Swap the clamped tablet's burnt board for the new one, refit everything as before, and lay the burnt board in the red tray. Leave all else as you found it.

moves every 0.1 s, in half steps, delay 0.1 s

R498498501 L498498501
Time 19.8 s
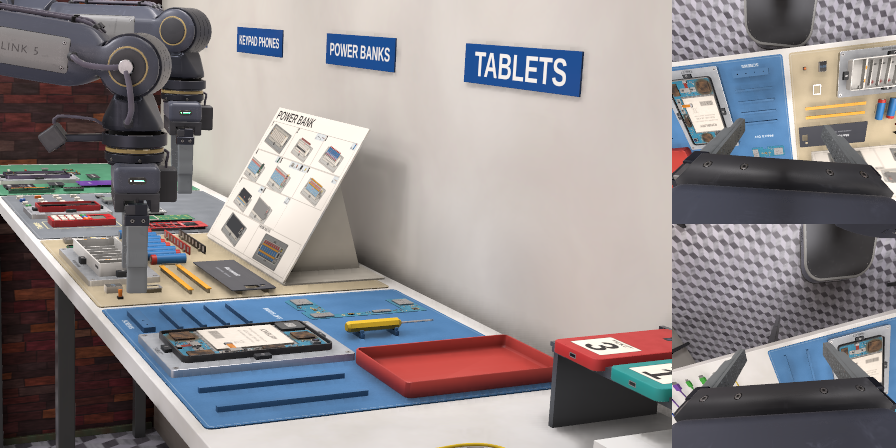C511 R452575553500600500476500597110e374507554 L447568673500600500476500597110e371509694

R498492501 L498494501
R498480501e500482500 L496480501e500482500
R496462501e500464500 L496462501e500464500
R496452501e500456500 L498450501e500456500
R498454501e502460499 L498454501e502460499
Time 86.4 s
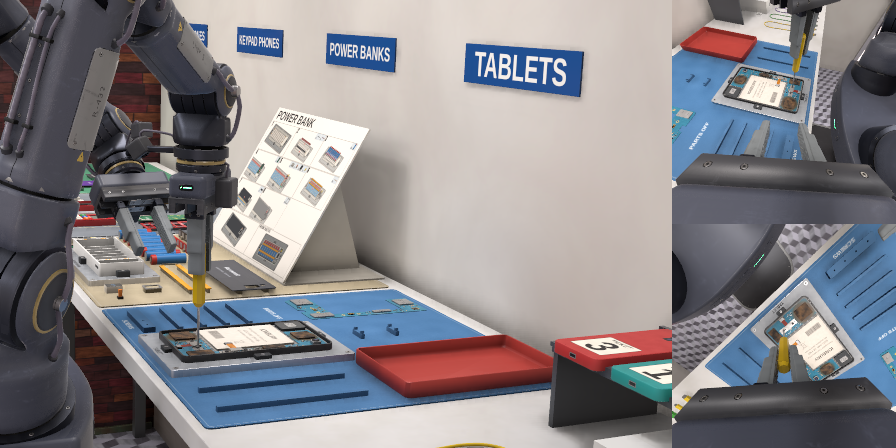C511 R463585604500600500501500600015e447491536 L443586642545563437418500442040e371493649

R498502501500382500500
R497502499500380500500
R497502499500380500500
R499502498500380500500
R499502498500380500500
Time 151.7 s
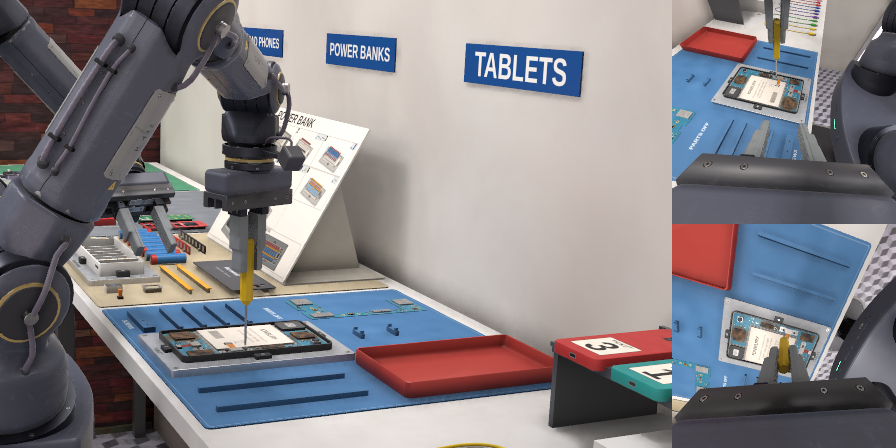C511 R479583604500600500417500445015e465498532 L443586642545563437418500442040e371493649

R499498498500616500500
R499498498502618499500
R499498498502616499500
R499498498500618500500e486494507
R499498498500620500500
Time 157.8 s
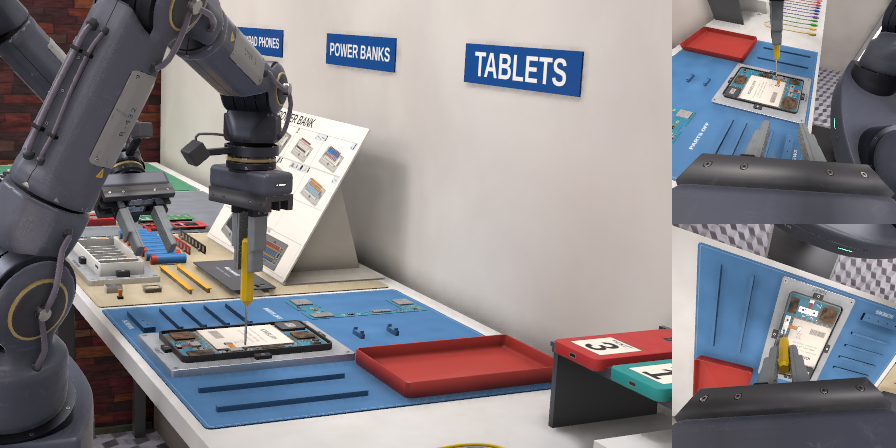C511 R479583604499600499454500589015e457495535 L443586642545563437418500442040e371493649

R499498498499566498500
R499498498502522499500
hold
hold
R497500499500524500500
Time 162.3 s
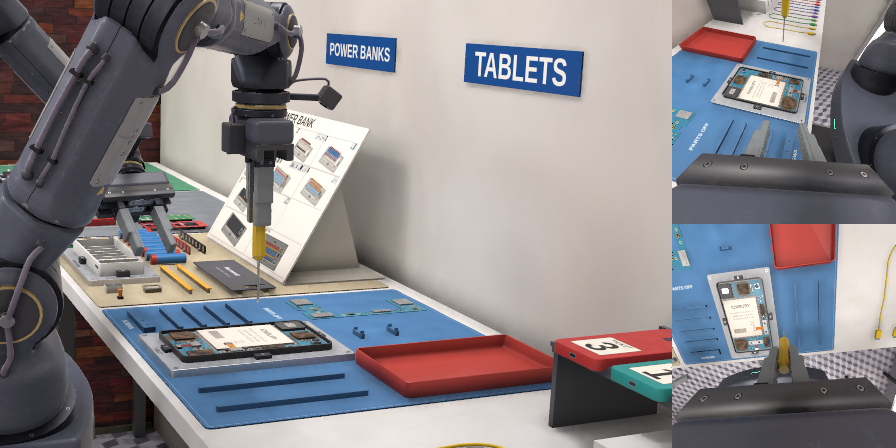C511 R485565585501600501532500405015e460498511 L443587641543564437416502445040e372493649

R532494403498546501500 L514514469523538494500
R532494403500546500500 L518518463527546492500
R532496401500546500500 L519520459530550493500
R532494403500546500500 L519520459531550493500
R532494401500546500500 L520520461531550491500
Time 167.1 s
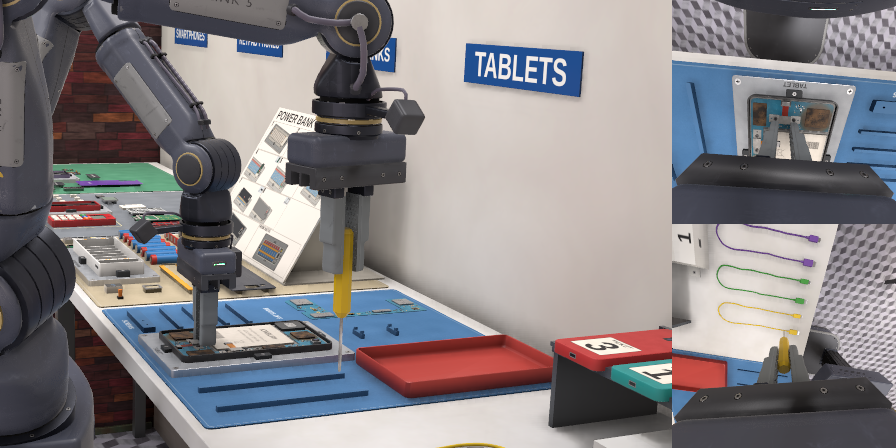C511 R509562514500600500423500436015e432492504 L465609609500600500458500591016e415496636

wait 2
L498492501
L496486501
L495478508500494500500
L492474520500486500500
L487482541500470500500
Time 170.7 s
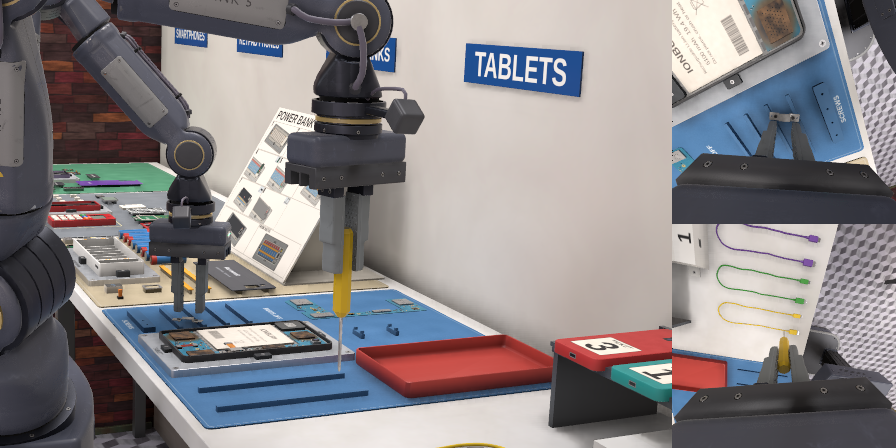C511 R509561514500600500423500436015e432492504 L454609649500600500400500509021e400493646

L511482472500490500500
L524488449500482500500
L532494431500476500500
L537496420500472500500
L537498416499470498500
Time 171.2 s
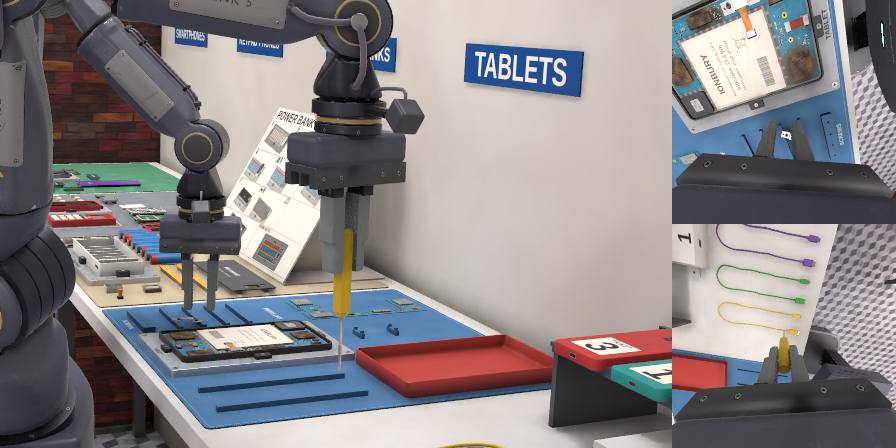C511 R509561514500600500423500436015e432492504 L461606634500600500400500491021e405493639

L537500416499470498500
L540500417500470500500
L540500417500470500500
L534498426499474498500
L525500440499478498500
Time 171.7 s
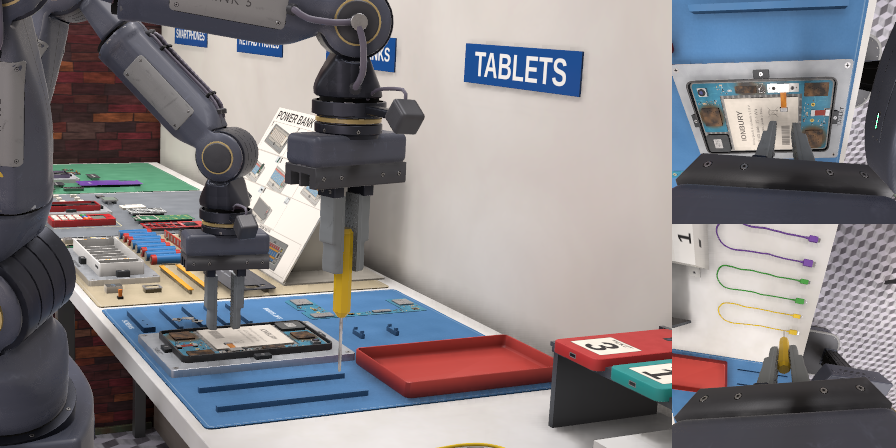C511 R509562513500600500423500436015e432492504 L472606611500600501407500464021e415495625

L514506463497486499500
L506512483498494501500
hold
L500502500
L498500501499500498500
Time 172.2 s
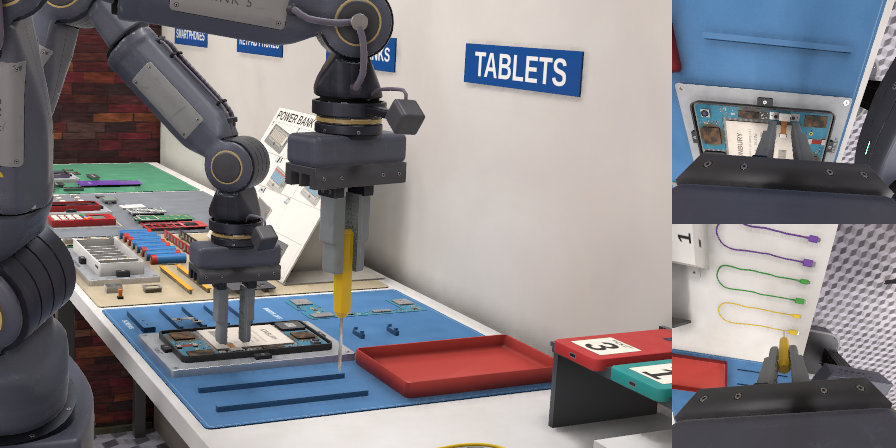C511 R509561513500600500423500436015e432492504 L474608606500600500409500458021e419496621

hold
hold
hold
L496502501
L496506501
L498508501
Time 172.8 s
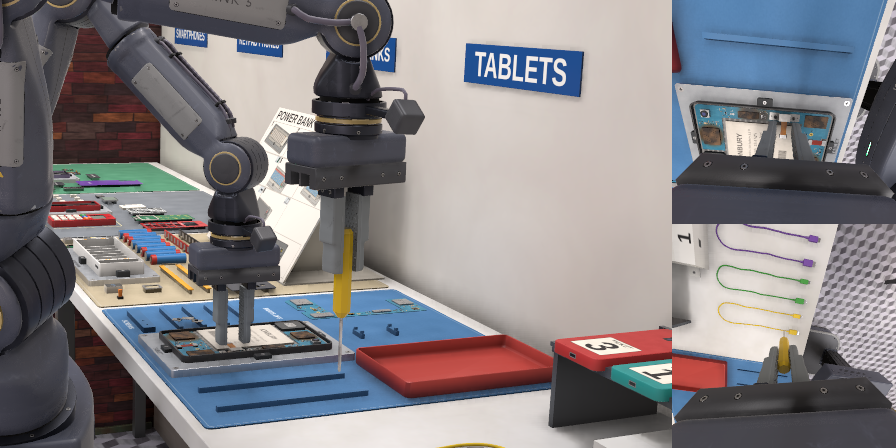C511 R509561513500600500423500436015e432492504 L474609606500600500409500458021e419496621

L498506501
hold
L498500501
hold
hold
hold
L498500501500500500479
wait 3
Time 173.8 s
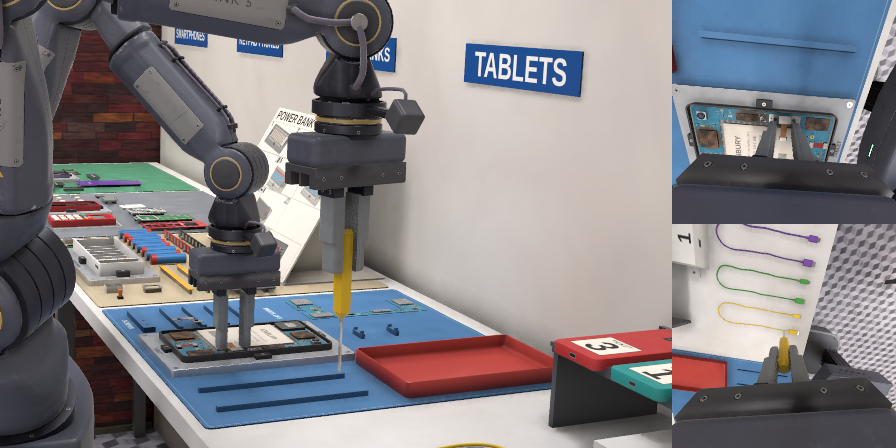C511 R509561513500600500423500436015e432492504 L474610606500600500409500458021e420497621

hold
hold
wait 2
L499496503
L499494503
L498494501
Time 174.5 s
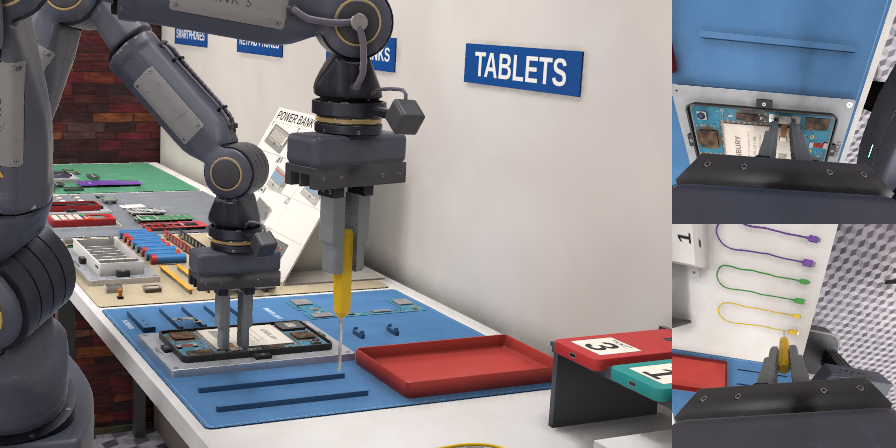C511 R509561513500600500423500436015e432492504 L474610606500600500409500458016e420497621

hold
L496498501
L496498501
hold
hold
L498492501
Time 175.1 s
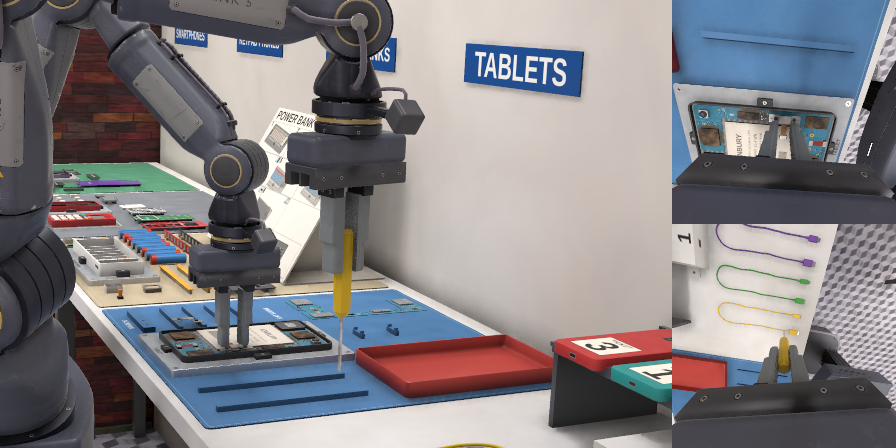C511 R509561513500600500423500436015e432492504 L474609606500600500409500458016e419496621

L497486503
L492478514500504500500
L483474530500508500500
L470482558500514500500
L458494582501522502500
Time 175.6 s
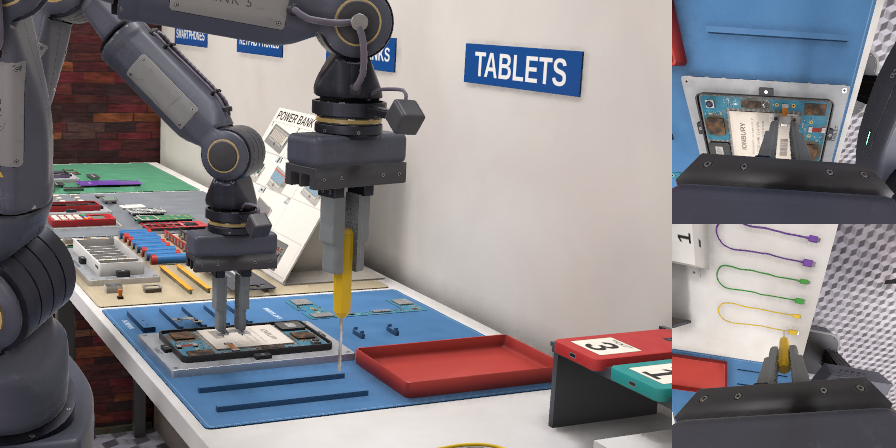C511 R509561513500600500423500436015e432492504 L471604613500600500407500464016e413494627

L452498596500526500500
L452500596500526500500
L451500597500526500500
L451498597501528502500
L452498596503528501500
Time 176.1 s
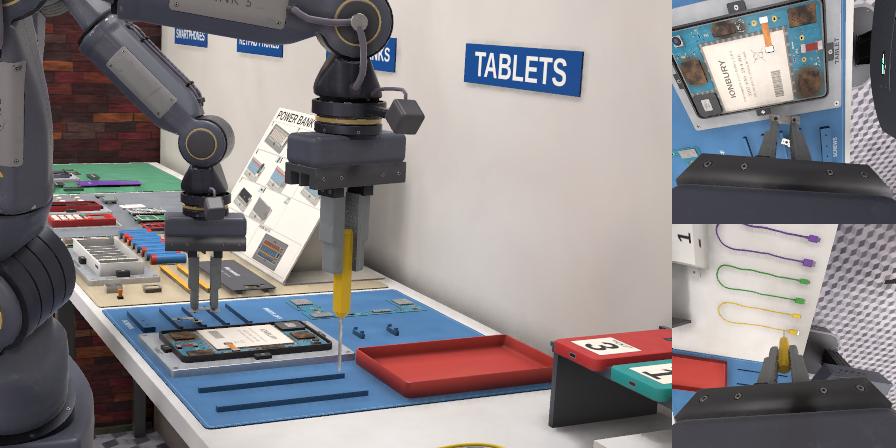C511 R509561513500600500423500436015e432492504 L458604640500600500401500489016e401492641

L454500594502526499500
L455502587500524500500
L463508573500520500500
L477526547500512500500
L490540519503506501500
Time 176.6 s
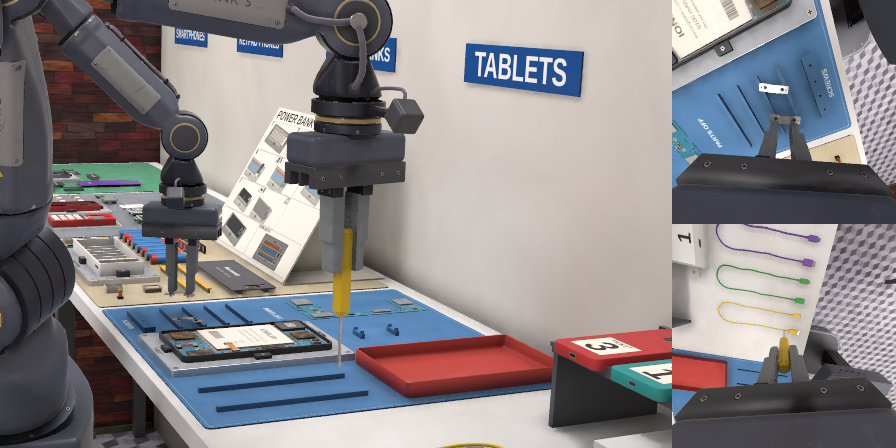C511 R509561514500600500423500436015e432492504 L449607660500600499400500508016e394493649

L497534503
L498518501500500500500
hold
hold
hold
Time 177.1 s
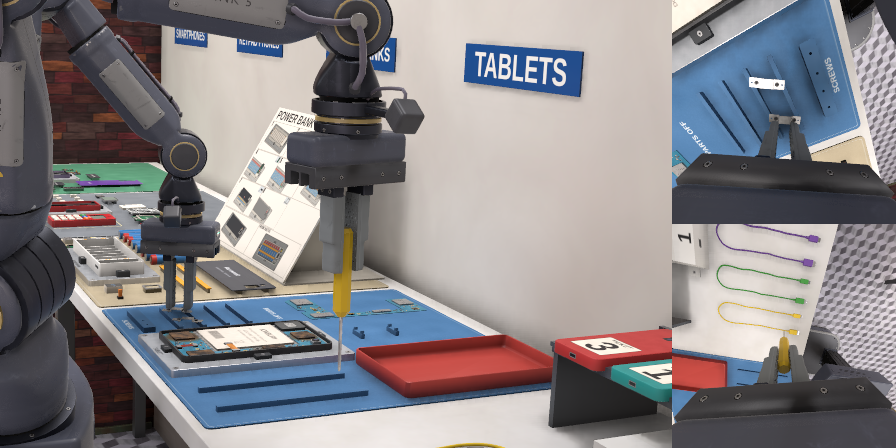C511 R509561514500600500423500436015e432492504 L448612661499600500400499509016e399494649

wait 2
L497500499499500498510
L497500499499500498505
hold
L500498500
hold
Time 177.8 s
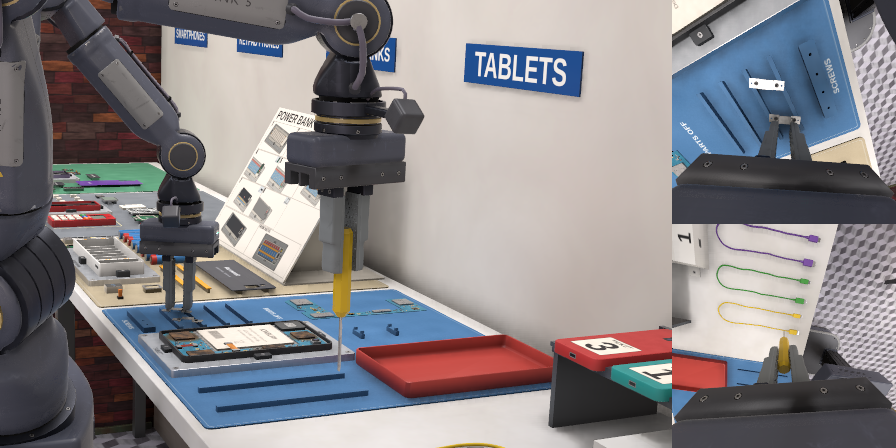C511 R509561514500600500423500436015e432492504 L448612661500600500400500509022e398494649

hold
hold
hold
L498488501500506500500
L499478498500514500500
L501484497500530500500
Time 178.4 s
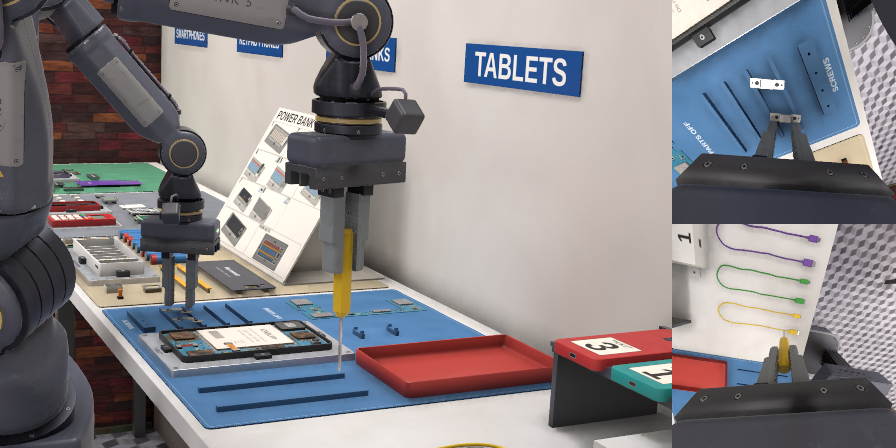C511 R509561514500600500423500436015e432492504 L448610661500600500401500514021e396494649

L503494497500546500500
L505498496500554500500
L504500494500556500500
L502500495500556500500
L502498495500556500500
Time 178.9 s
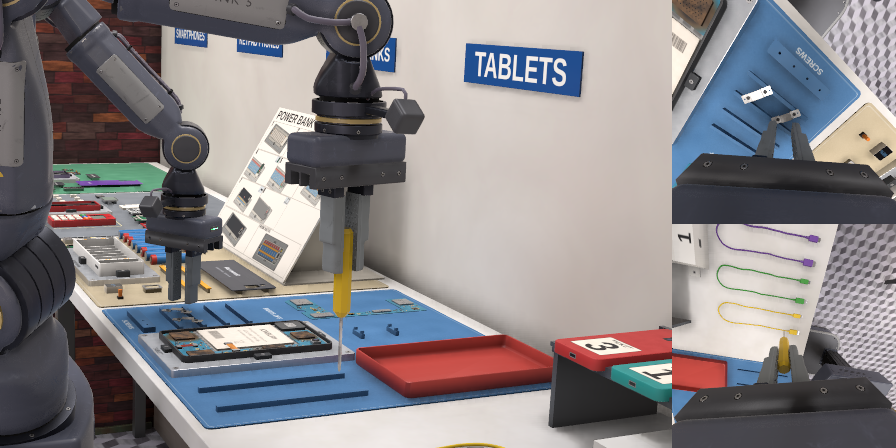C511 R509561514500600500423500436015e432492504 L450609660500600500419500559021e396494651

L504498494500556500500
L505500496500556500500
L505500496500558500500
L504500494500558500500
L504498494500558500500
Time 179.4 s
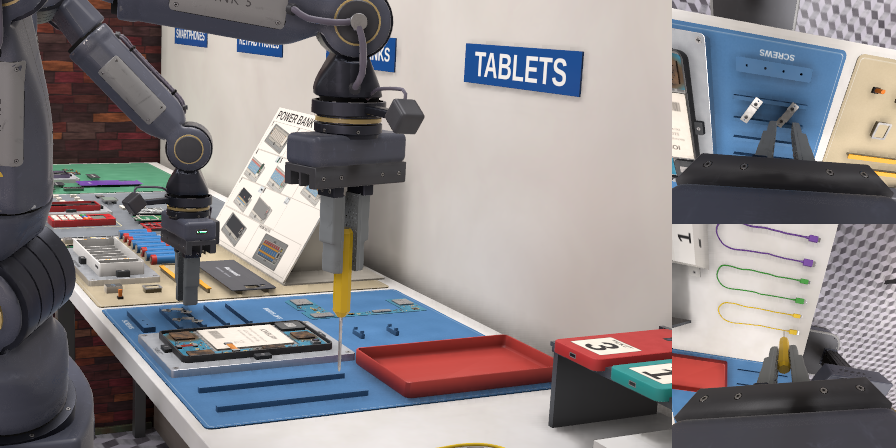C511 R509561514500600500423500436015e432492504 L452609658500600500462500592021e397495653

L502498495500556500500
L502500495500552500500
L502502495500546500500
L501504497500532500500
L502506499499518498500
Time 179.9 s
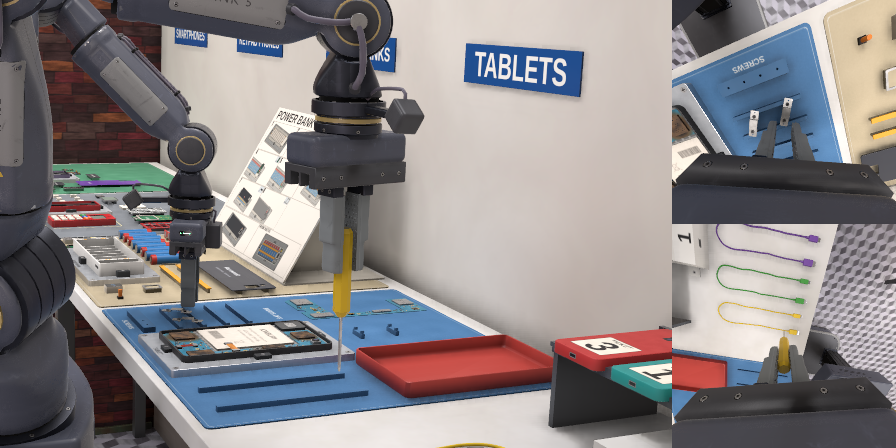C511 R509561514500600500423500436015e432492504 L453610657499600500506500600021e397496654

L500504500
L497502499500502500500
hold
hold
L498498501
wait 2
L498498501500500500489
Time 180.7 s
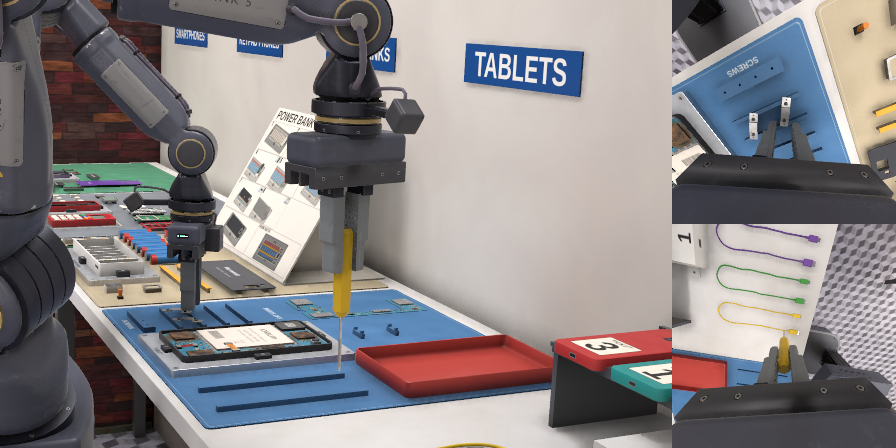C511 R509561514500600500423500436015e432492504 L453610657500600500509500600021e398496655

hold
L497500499
hold
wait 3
L498504501
L496510500
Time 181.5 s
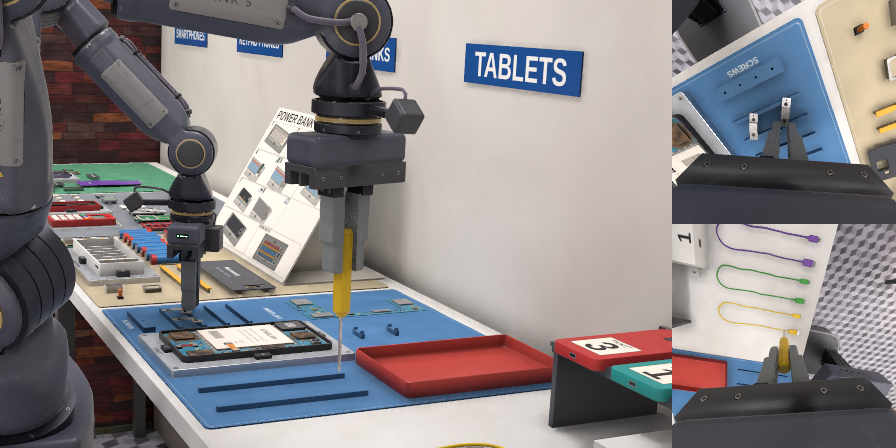C511 R509561514500600500423500436015e432492504 L453611657500600500509500600009e398496655

L496510500
L498506501
hold
hold
hold
L497500499501498497497
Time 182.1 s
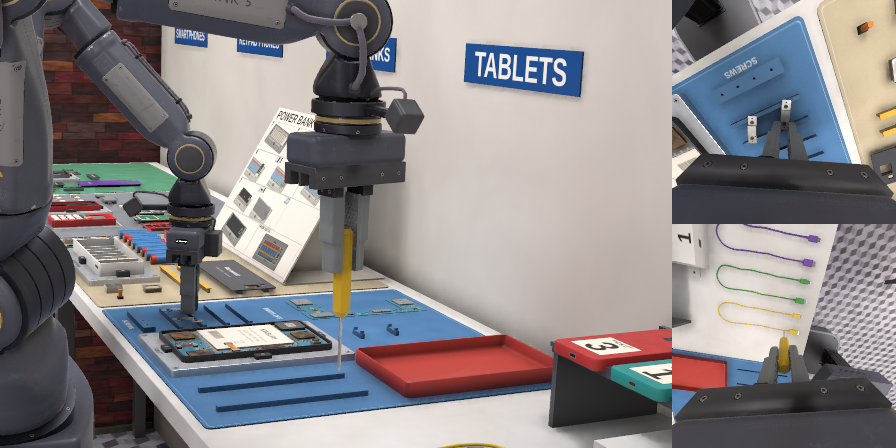C511 R509561514500600500423500436015e432492504 L453612657500600500509500600009e399497655

hold
L497502499500500500500
hold
hold
hold
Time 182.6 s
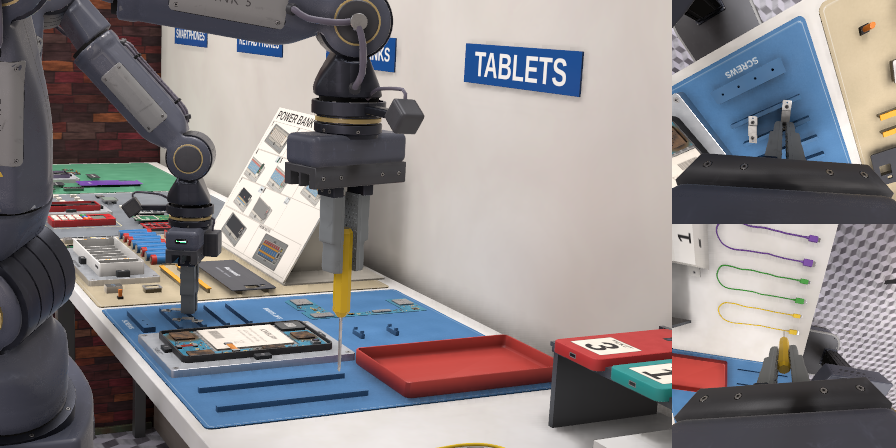C511 R509561513500600500423500436015e432492504 L453612657500600500508500600005e399496655

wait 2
L498498501500500500497
L498494501
L498492501
L497490499500500500507
L493486498
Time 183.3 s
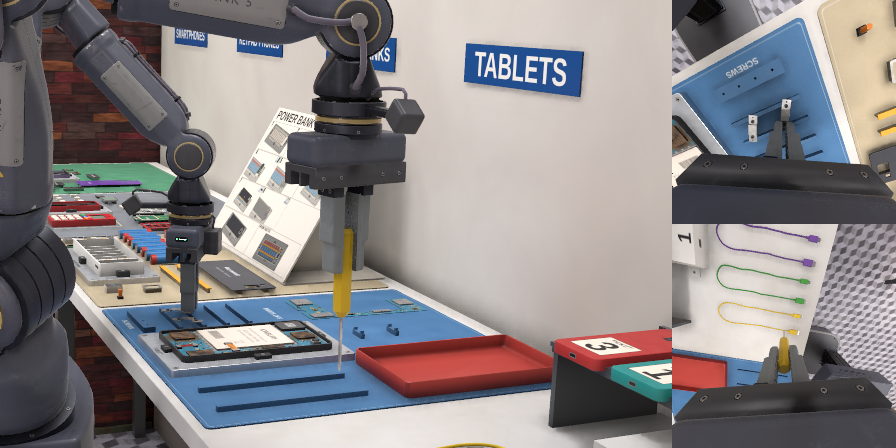C511 R509561514500600500423500436015e432492504 L452611657500600500508500600004e398496655

L486480497
L463486492
L440494488
L429500486
L432500484
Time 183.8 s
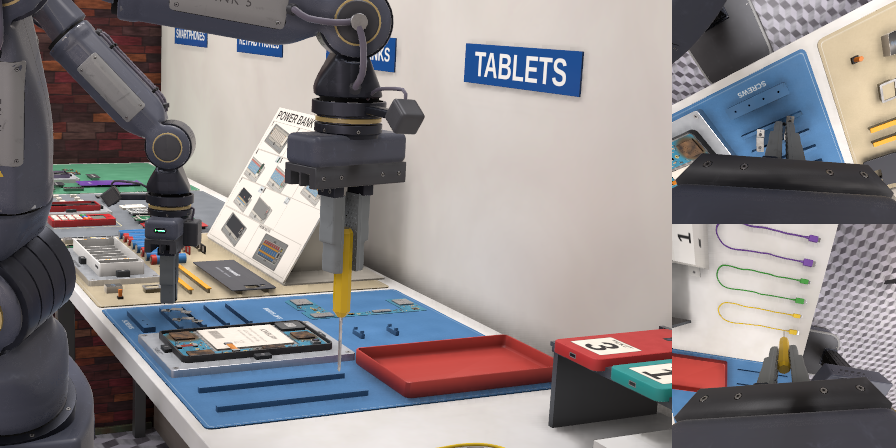C511 R509561514500600500423500436015e432492504 L441608655500600500508500600005e386493652

L453504489
L473508495
L489506498
hold
hold
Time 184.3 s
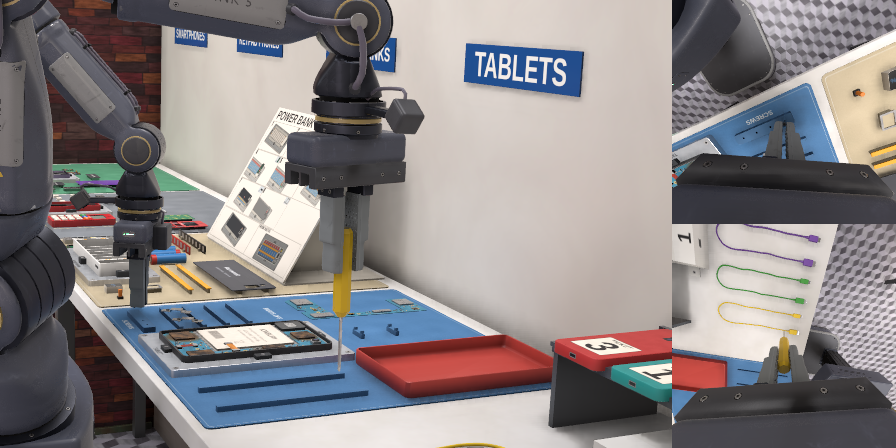C511 R509561514500600500423500436015e432492504 L434610653500600500508500600005e382493651

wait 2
L498502501
L498506501499502498500
L498506501
L498504501
hold
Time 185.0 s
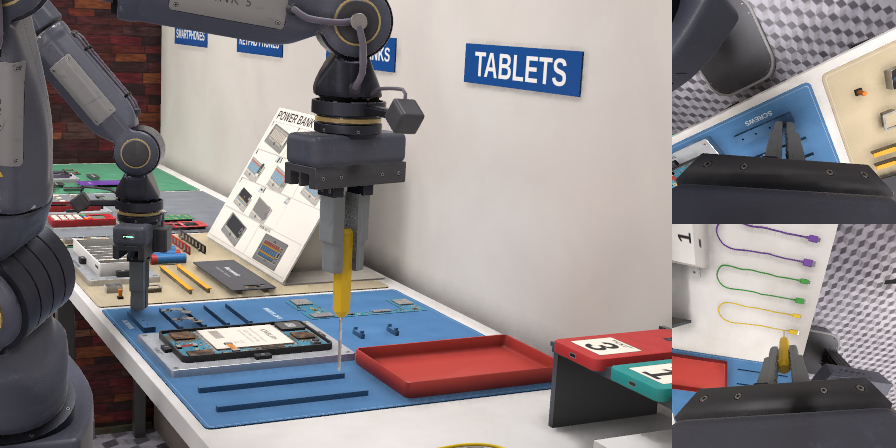C511 R509561514500600500423500436015e432492504 L435611653501600500509500600005e383493652

hold
hold
L499502498
L499504498
hold
L498502501
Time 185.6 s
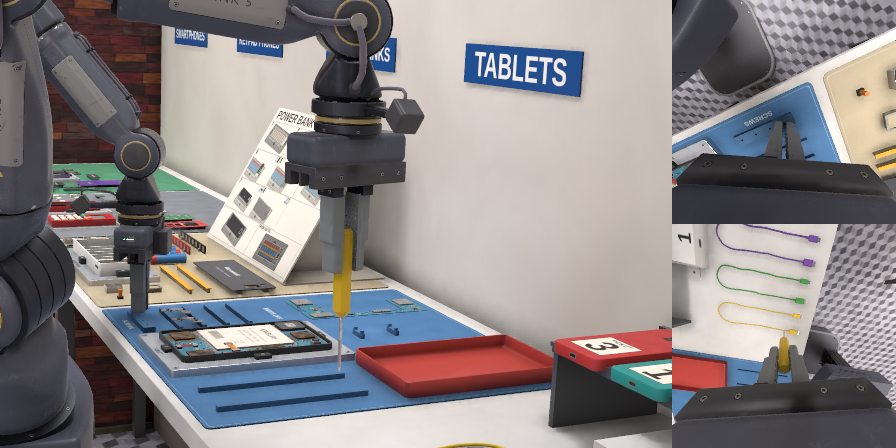C511 R509561514500600500423500436015e432492504 L435612653501600500509500600005e384493652

hold
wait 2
L497500499500500500510
L497500499500500500505
hold
L498498501
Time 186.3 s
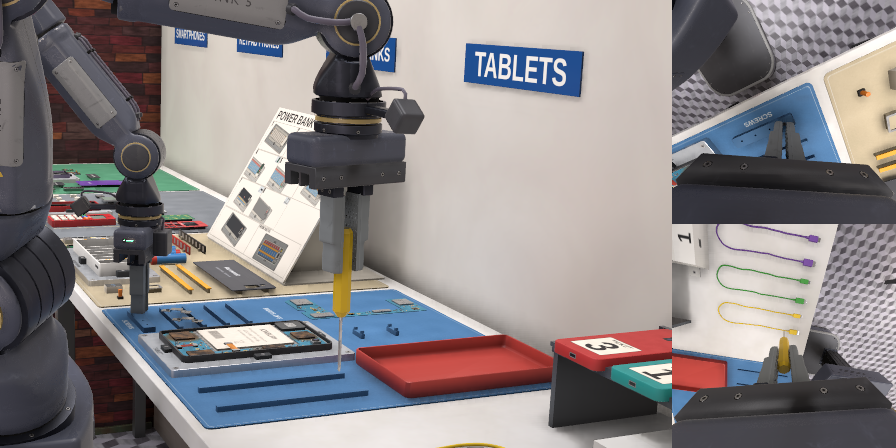C511 R509561514500600500423500436015e432492504 L435612653500600500509500600015e384493652

hold
hold
hold
hold
L497490499
L497482499
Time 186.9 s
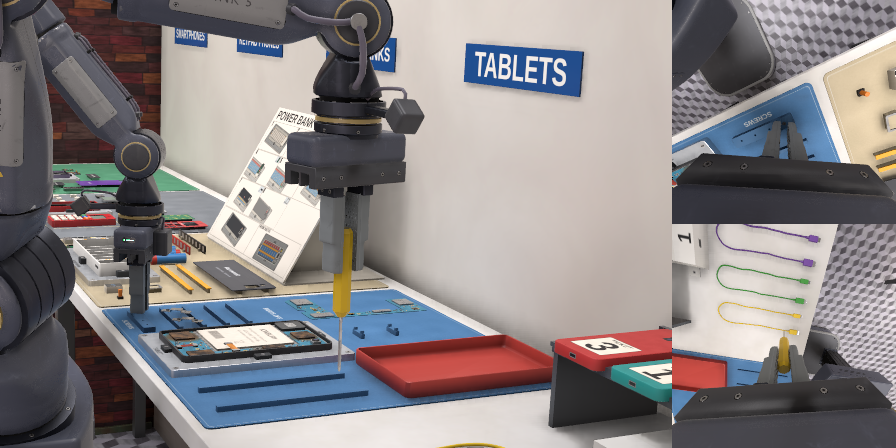C511 R509561514500600500423500436015e432492504 L435611653500600500509500600009e383493652

L505484502
L514494508
L530498517
L540500522
L532504516
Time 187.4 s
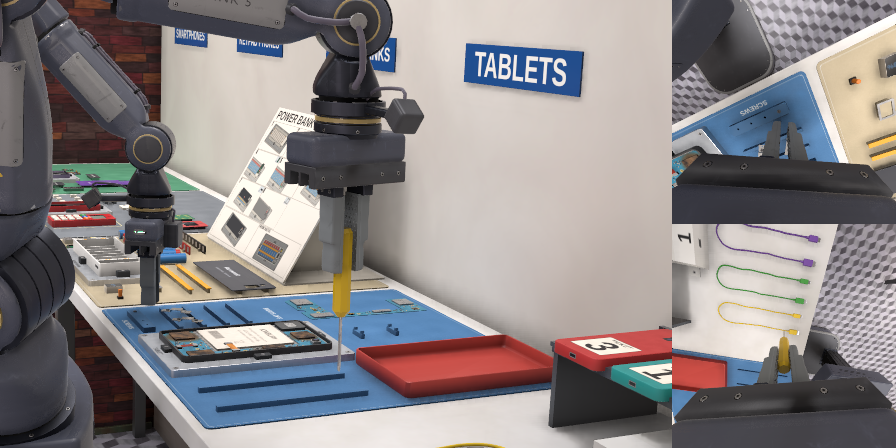C511 R509561514500600500423500436015e432492504 L441609656500600500509500600009e387494653

L517508511
L506506504
hold
hold
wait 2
L496504501502500499500
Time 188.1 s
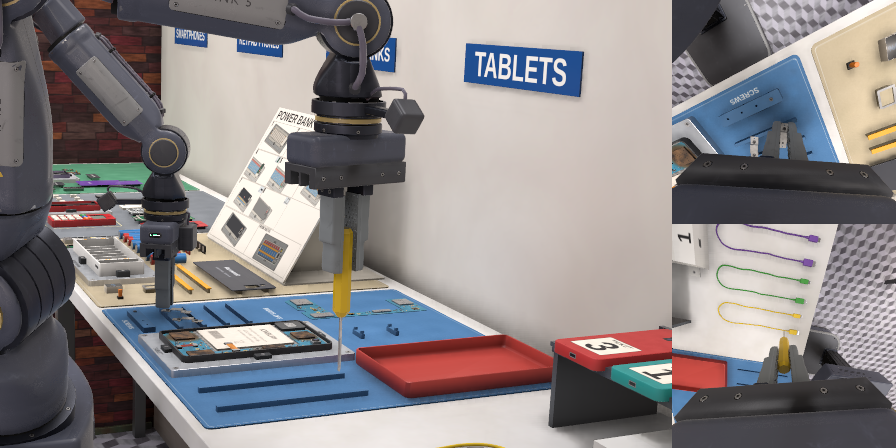C511 R509561514500600500423500436015e432492504 L443611658500600500509500600009e390494654

L494508502
L496508501
L496506500
hold
hold
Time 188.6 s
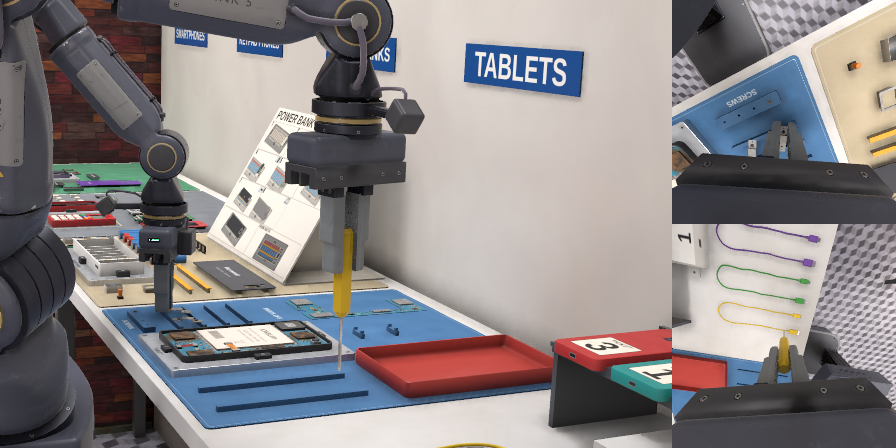C511 R509561514500600500423500436015e432492504 L443612658501600501509499600009e391495654

hold
L498500501500500500497
hold
hold
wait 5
L497498499500500500497
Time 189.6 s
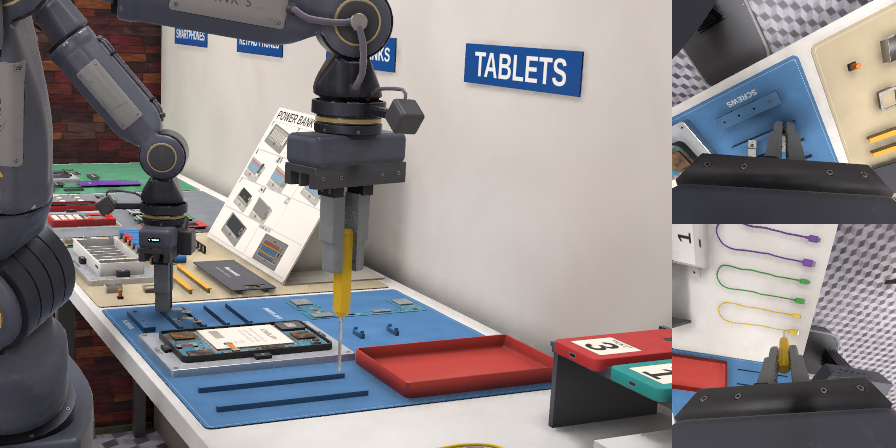C511 R509561514500600500423500436015e432492504 L443612658500600500509499600005e391495654

L497494499
L498490501
L497488499500500500507
L490486491
L482482481
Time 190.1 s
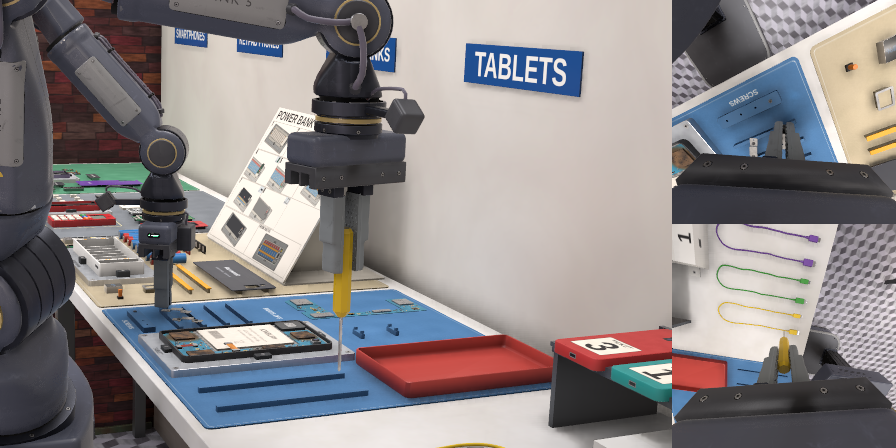C511 R509561514500600500423500436015e432492504 L442610657500600500509500600004e388494653

L466488466
L457496454
L465504462
L479508478
L490506491
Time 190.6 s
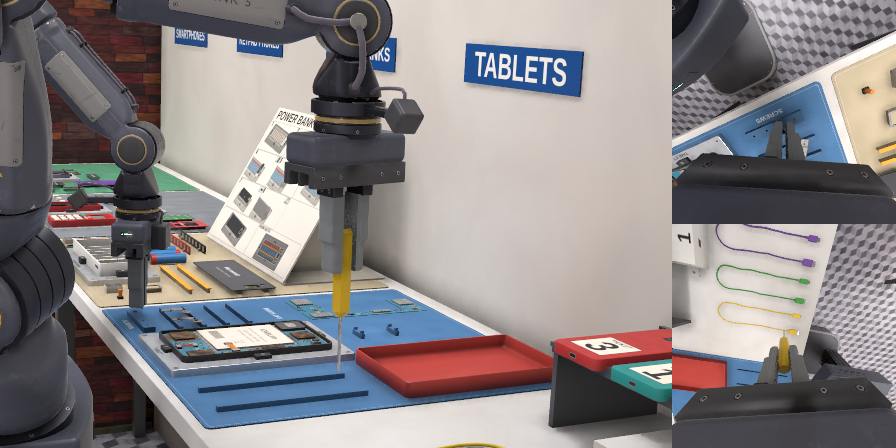C511 R509561513500600500423500436015e432492504 L434609648500600501509499600005e381493650

hold
hold
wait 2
L498502501
L498506501500498500500
L497506499
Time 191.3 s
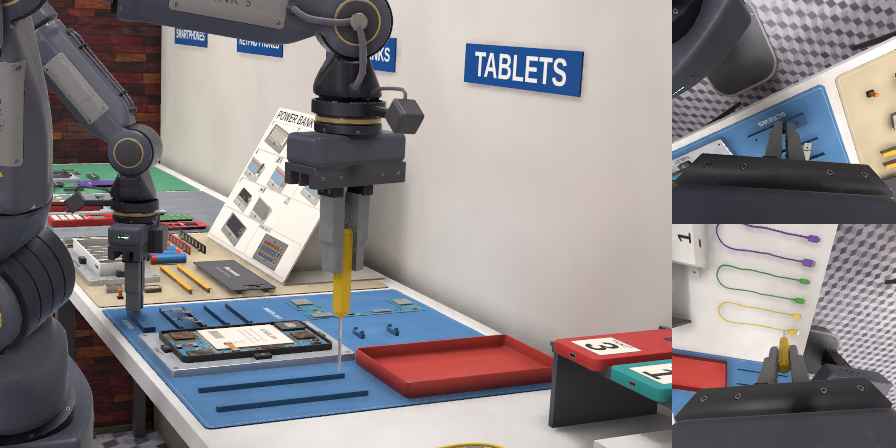C511 R509561514500600500423500436015e432492504 L434611648500600500508500600005e382493651

L497504499
hold
hold
hold
L500502500
L500504500
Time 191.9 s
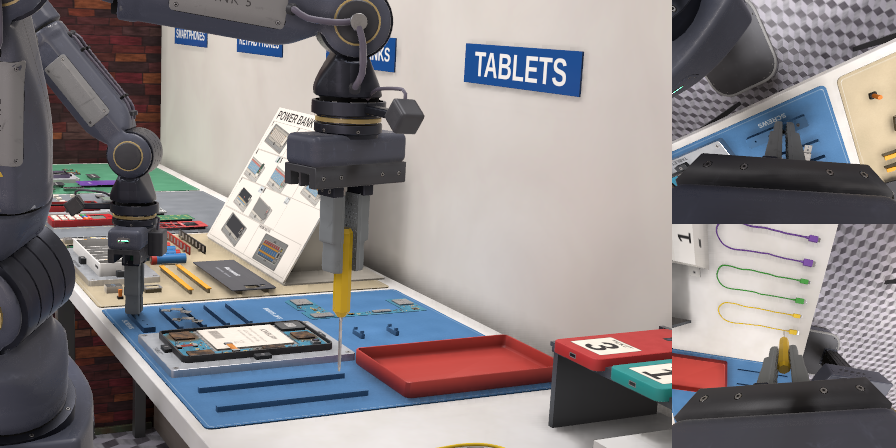C511 R509561514500600500423500436015e432492504 L434611648500600500508500600005e383493651

hold
L497502499
hold
hold
L498500501
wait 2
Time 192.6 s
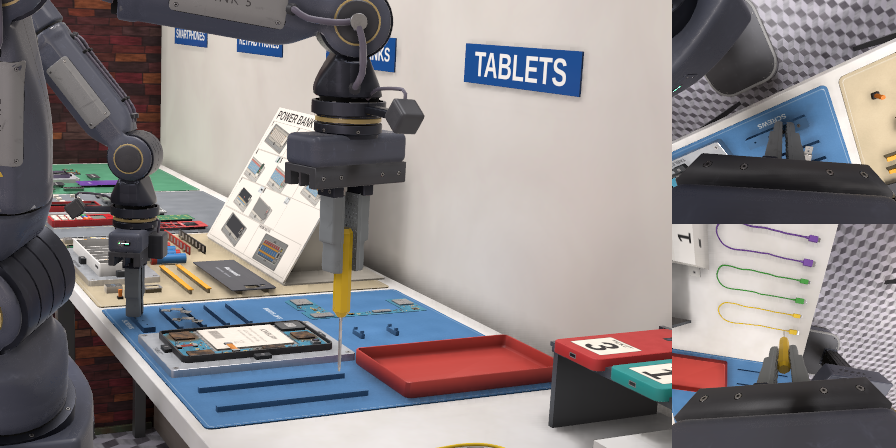C511 R509561514500600500423500436015e432492504 L434612648500600500508500600005e384493651

hold
L498498501500500500510
L498498501500500500505
hold
L499500498
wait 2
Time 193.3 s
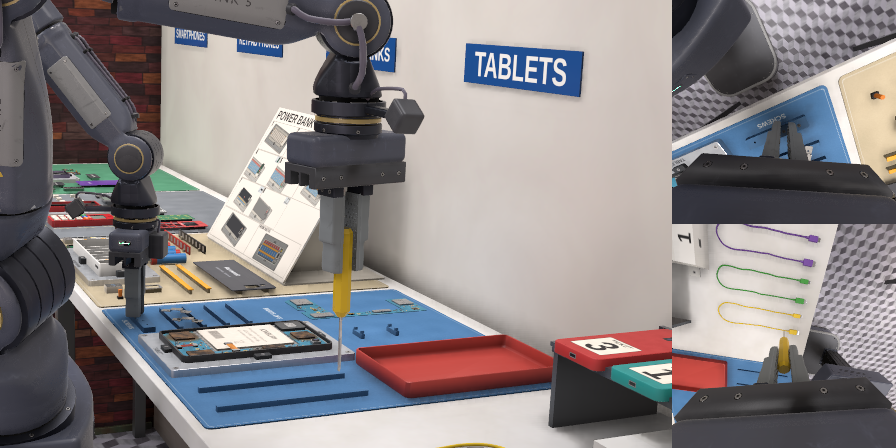C511 R509561514500600500423500436015e432492504 L434612648500600500508500600009e384493651

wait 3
L498490501
L498480501
L504484499
L512494498
L532500495
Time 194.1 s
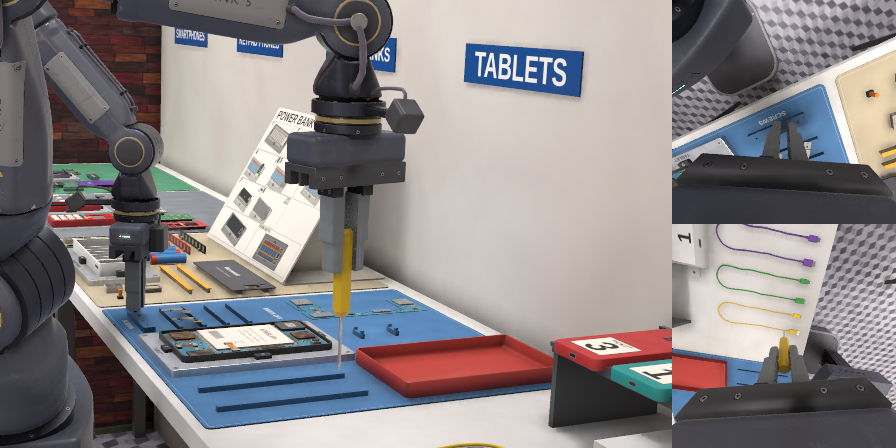C511 R509561514500600500423500436015e432492504 L435609648500600500508500600009e383493651

L548500493
L554498491
L548500491
L532504495
L518508498
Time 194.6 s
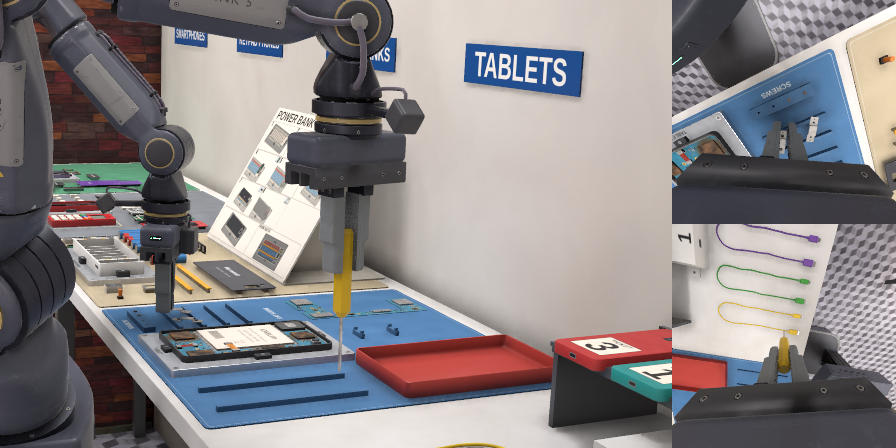C511 R509561514500600500423500436015e432492504 L447610646500600500508500600009e394494652

hold
hold
hold
hold
hold
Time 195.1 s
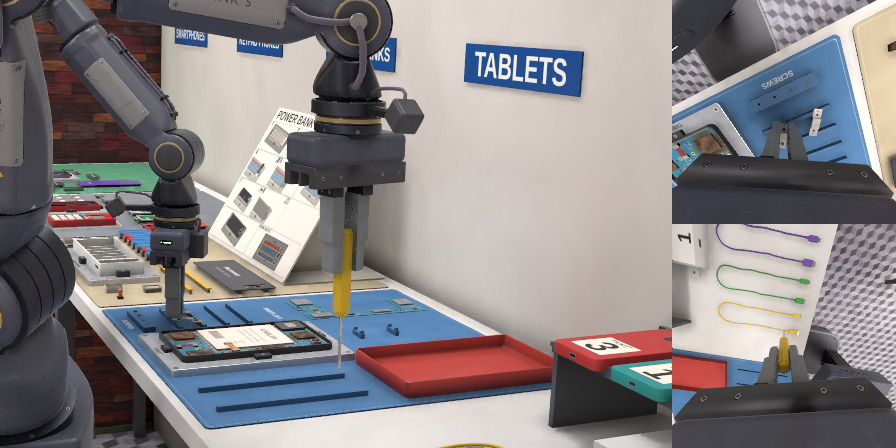C511 R509561514500600500423500436015e432492504 L449611646500600500508500600009e396495652

L498504501
L496510501500502500500
L496508501
L497504499
L497502499
hold
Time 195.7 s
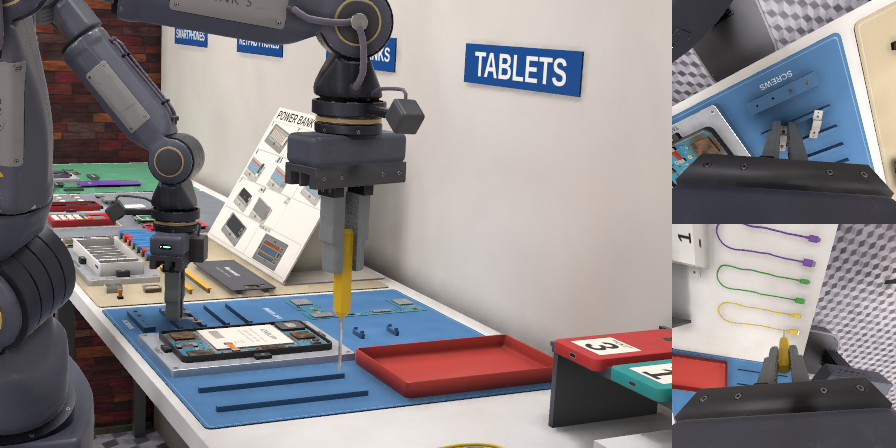C511 R509561514500600500423500436015e432492504 L449612646500600500509500600009e397495652

hold
L498500501500500500497
hold
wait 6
L498498501500500500497
L498494501
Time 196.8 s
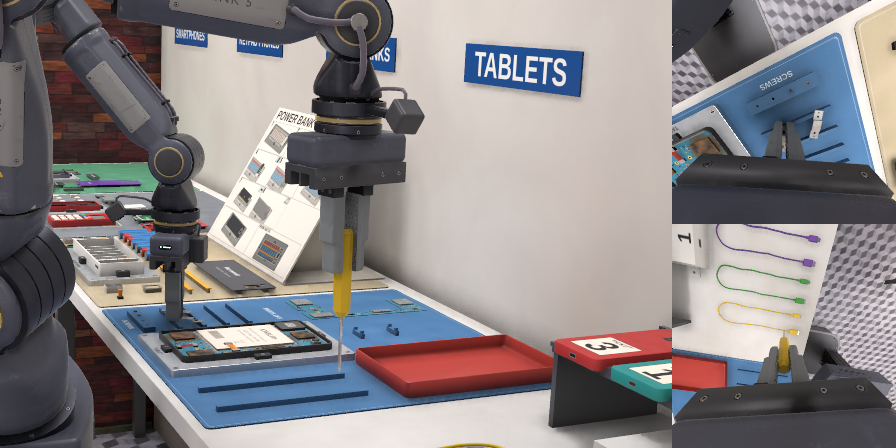C511 R509561514500600500423500436015e432492504 L449612646500600500509500600005e397495652

L497490499
L497490499499500498507
L489486498
L476482494
L455488487
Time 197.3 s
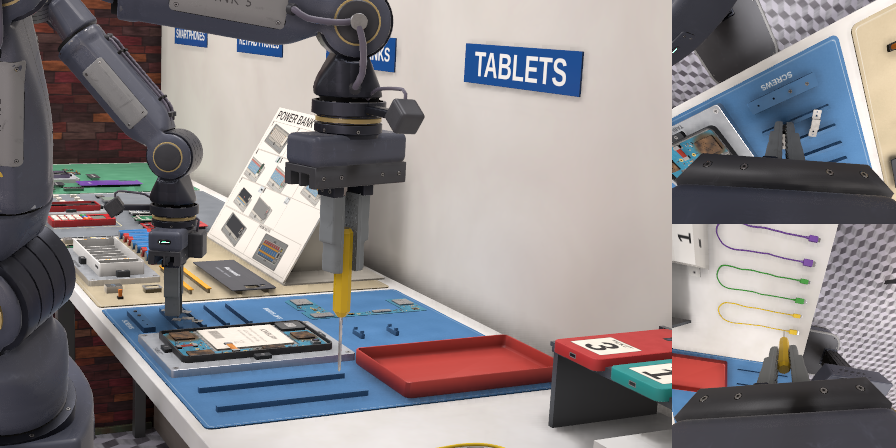C511 R509561514500600500423500436015e432492504 L447609646501600500509500600004e392494652

L441496484
L451504488
L469508492
L486506497
hold
